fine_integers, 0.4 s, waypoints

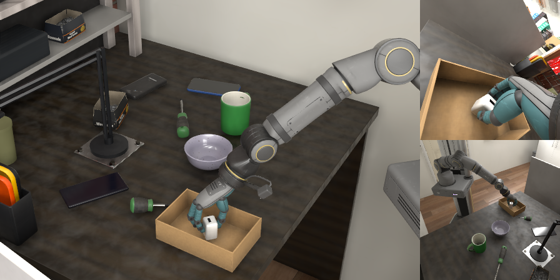R 168 591 35, 0 0 -100, -3 100 0, 23, tips 13 20 105, 17 55 105, 3 56 105. Camera -823 847 963, 80 -21 -57, -24 -97 1
16800,59136,3540,-482,31368,12,2323,1271,1960,10460,1724,5500,10525,302,5588,10519

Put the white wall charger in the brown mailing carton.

16780,59098,4570,-341,31482,-9,2955,1267,1629,10476,1727,5852,10543,300,5964,10539
